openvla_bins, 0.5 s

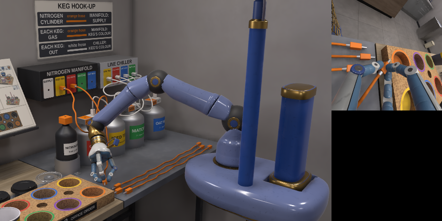R -233 256 1514, 23 77 -60, -90 -7 -44, 7, tips 0 -17 146, 5 3 142, -9 9 145. Base. Camera 702, 2 -97 -26

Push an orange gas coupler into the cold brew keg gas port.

128 120 126 128 128 128 0 128 128 128 128 128 128 127 127 128 128 128 128
